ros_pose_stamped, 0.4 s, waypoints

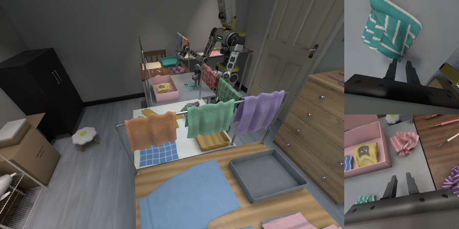R 522 -173 960, 57 0 -82, -1 -100 -1, 26. L 366 118 823, 0 0 -100, -97 -23 0, 24. Base. Camera 883 1452 1583, -12 -76 -64, -98 21 -6
right_pose: {position: {x: 0.5224, y: -0.1735, z: 0.9596}, orientation: {x: -0.954, y: 0.005, z: -0.300, w: 0.001}}
right_gripper: {position: 0.0255}
left_pose: {position: {x: 0.3664, y: 0.1182, z: 0.8233}, orientation: {x: -0.785, y: 0.620, z: 0.001, w: 0.002}}
left_gripper: {position: 0.0242}
base: {forward: 0.0000, left: 0.0000, turn_left: 0.000}

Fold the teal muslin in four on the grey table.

right_pose: {position: {x: 0.5225, y: -0.1735, z: 0.9596}, orientation: {x: -0.954, y: 0.004, z: -0.299, w: 0.002}}
left_pose: {position: {x: 0.3896, y: 0.1163, z: 0.8403}, orientation: {x: -0.760, y: 0.650, z: 0.001, w: 0.002}}
base: {forward: 0.0001, left: 0.0000, turn_left: 0.000}
